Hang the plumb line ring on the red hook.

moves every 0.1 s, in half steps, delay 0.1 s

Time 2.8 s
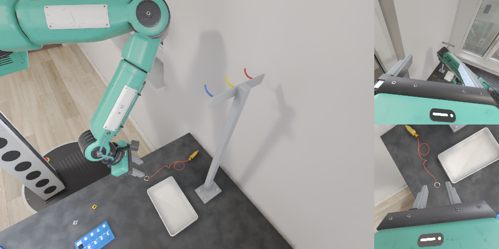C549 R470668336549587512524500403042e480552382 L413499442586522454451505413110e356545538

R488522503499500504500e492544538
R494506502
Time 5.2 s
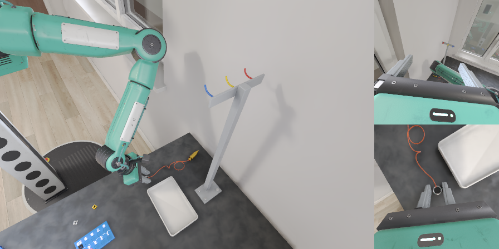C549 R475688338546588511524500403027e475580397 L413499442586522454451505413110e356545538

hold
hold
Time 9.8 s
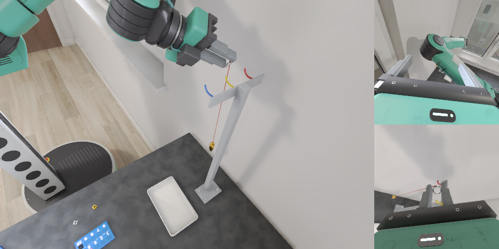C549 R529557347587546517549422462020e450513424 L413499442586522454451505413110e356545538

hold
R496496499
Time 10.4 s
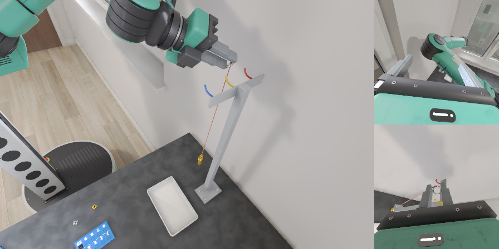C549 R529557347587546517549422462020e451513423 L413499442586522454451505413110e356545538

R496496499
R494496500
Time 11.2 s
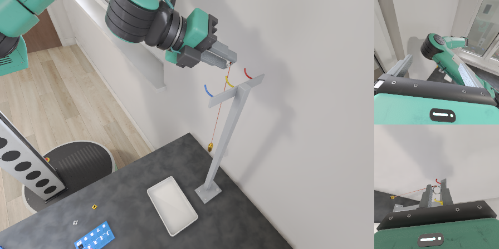C549 R529557346587546517549422462020e451513423 L413499442586522454451505413110e356545538

hold
hold
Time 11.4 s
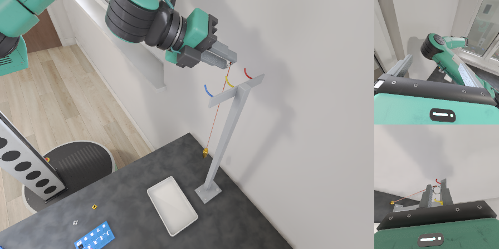C549 R529557346587546517549422462020e451513423 L413499442586522454451505413110e356545538

hold
hold
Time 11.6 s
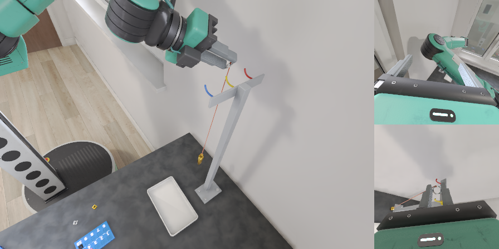C549 R529557346587546517549422462020e451513423 L413499442586522454451505413110e356545538

hold
hold
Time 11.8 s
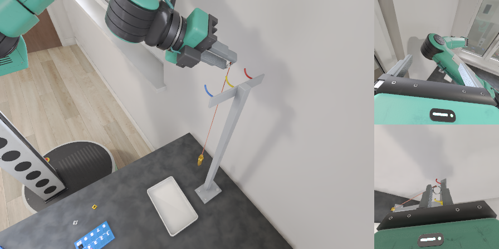C549 R529557346587546517549422462020e451513423 L413499442586522454451505413110e356545538

hold
hold
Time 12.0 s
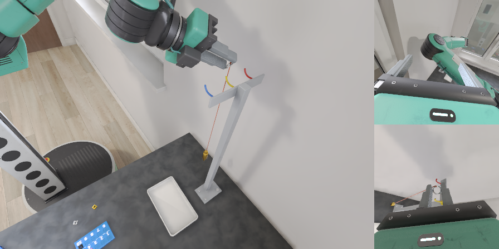C549 R529557346587546517549422462020e451513423 L413499442586522454451505413110e356545538

hold
hold
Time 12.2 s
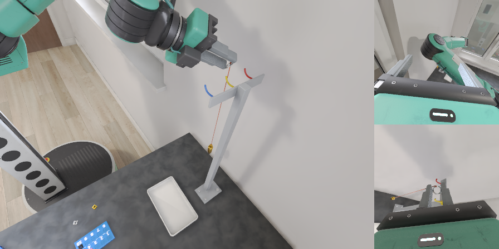C549 R529557346587546517549422462020e451513423 L413499442586522454451505413110e356545538

hold
hold
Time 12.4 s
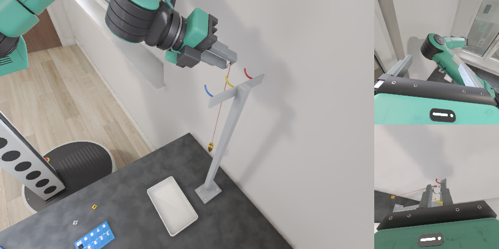C549 R529557346587546517549422462020e451513423 L413499442586522454451505413110e356545538

hold
hold
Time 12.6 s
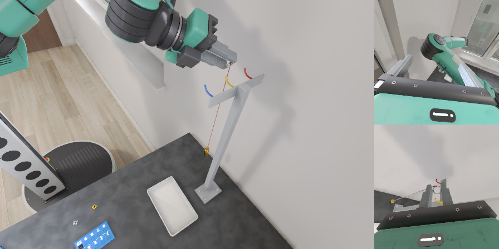C549 R529557346587546517549422462020e451513423 L413499442586522454451505413110e356545538

hold
hold
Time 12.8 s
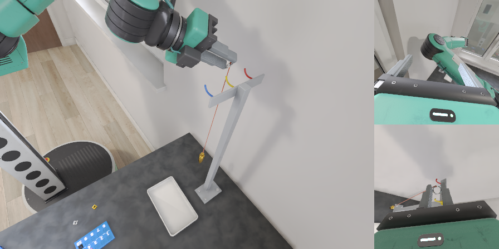C549 R529557346587546517549422462020e451513423 L413499442586522454451505413110e356545538

hold
hold
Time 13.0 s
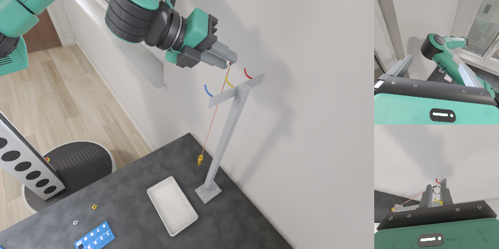C549 R529557346587546517549422462020e451513423 L413499442586522454451505413110e356545538

hold
hold
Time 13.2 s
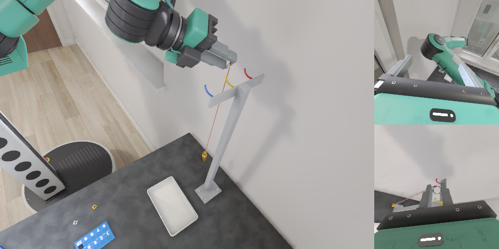C549 R529557346587546517549422462020e451513423 L413499442586522454451505413110e356545538

hold
hold
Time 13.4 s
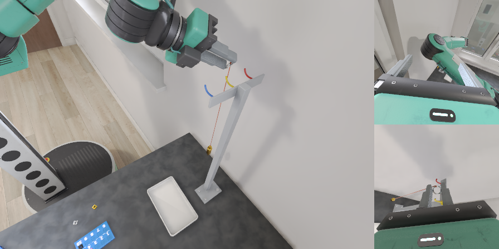C549 R529557346587546517549422462020e451513423 L413499442586522454451505413110e356545538

hold
hold
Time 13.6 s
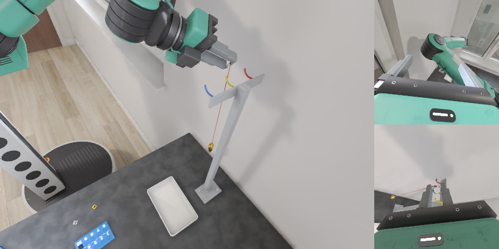C549 R529557346587546517549422462020e451513423 L413499442586522454451505413110e356545538

hold
hold
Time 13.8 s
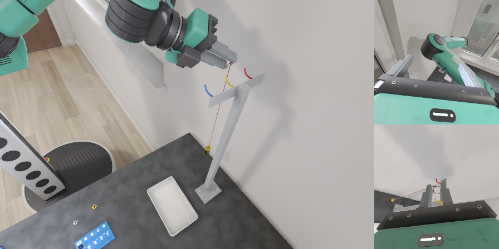C549 R529557346587546517549422462020e451513423 L413499442586522454451505413110e356545538

hold
hold
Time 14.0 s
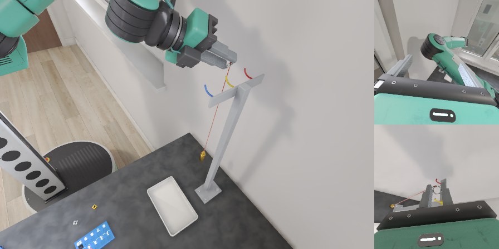C549 R529557346587546517549422462020e451513423 L413499442586522454451505413110e356545538

hold
hold
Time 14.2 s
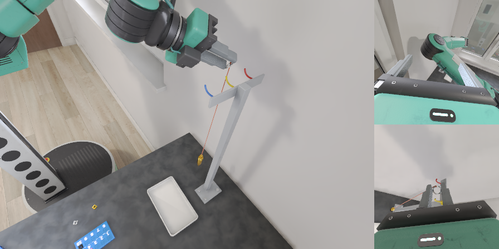C549 R529557346587546517549422462020e451513423 L413499442586522454451505413110e356545538

hold
hold
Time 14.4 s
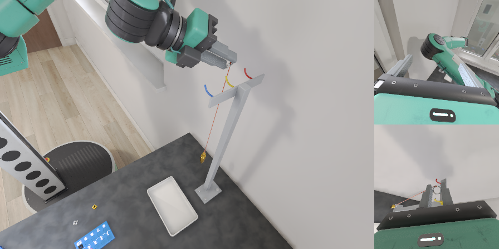C549 R529557346587546517549422462020e451513423 L413499442586522454451505413110e356545538

hold
hold
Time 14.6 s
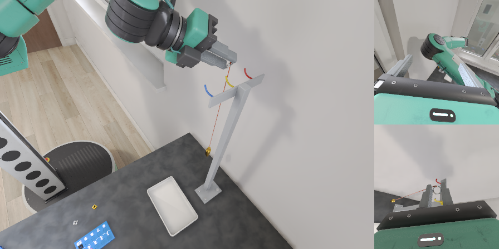C549 R529557346587546517549422462020e451513423 L413499442586522454451505413110e356545538

hold
hold
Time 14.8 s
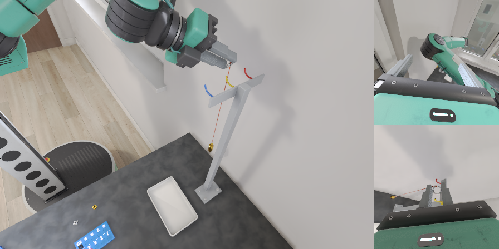C549 R529557346587546517549422462020e451513423 L413499442586522454451505413110e356545538

hold
hold
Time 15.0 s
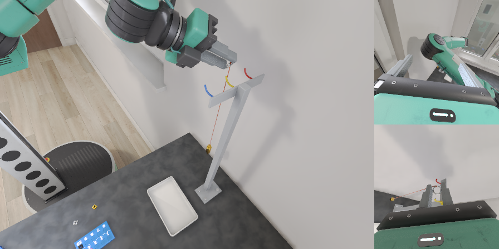C549 R529557346587546517549422462020e451513423 L413499442586522454451505413110e356545538

hold
hold
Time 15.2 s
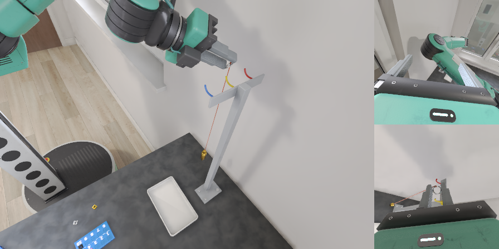C549 R529557346587546517549422462020e451513423 L413499442586522454451505413110e356545538

hold
hold
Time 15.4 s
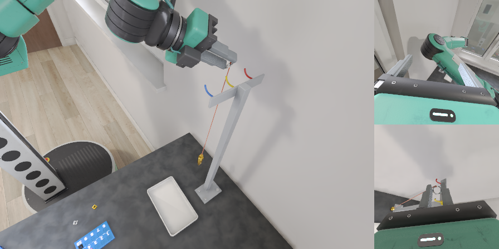C549 R529557346587546517549422462020e451513423 L413499442586522454451505413110e356545538

hold
hold
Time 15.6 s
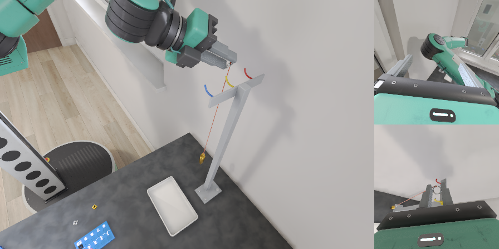C549 R529557346587546517549422462020e451513423 L413499442586522454451505413110e356545538

hold
hold
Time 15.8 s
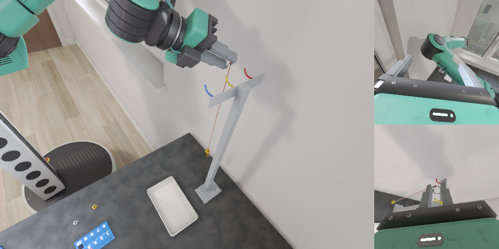C549 R529557346587546517549422462020e451513423 L413499442586522454451505413110e356545538

hold
hold
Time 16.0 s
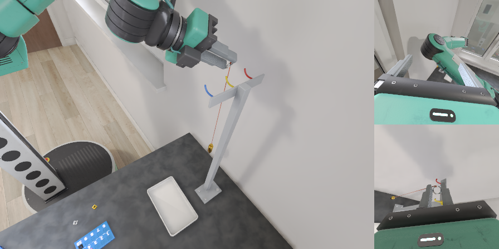C549 R529557346587546517549422462020e451513423 L413499442586522454451505413110e356545538

hold
hold
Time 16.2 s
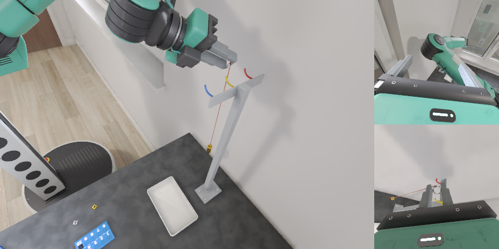C549 R529557346587546517549422462020e451513423 L413499442586522454451505413110e356545538

hold
hold
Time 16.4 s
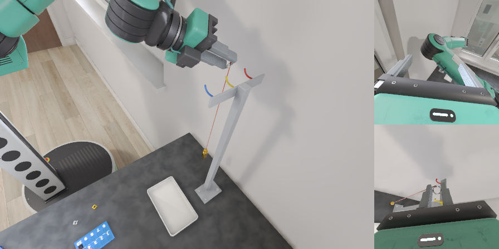C549 R529557346587546517549422462020e451513423 L413499442586522454451505413110e356545538

hold
hold
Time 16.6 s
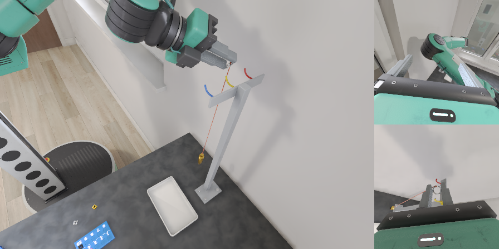C549 R529557346587546517549422462020e451513423 L413499442586522454451505413110e356545538

hold
hold
